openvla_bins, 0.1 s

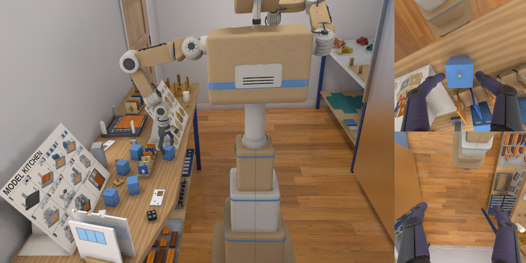R 423 -398 1804, 7 87 48, -99 2 10, 126, tips 0 -74 146, 0 74 147. L -160 91 1704, 7 87 49, -46 47 -76, 60, tips 0 38 146, 0 -38 146. Base. Camera 959, -7 -87 -49

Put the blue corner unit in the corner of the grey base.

128 128 128 128 128 128 255 128 128 128 128 128 128 128 128 128 128 128 128 82 128 123 128 128 133 128 128 128 128
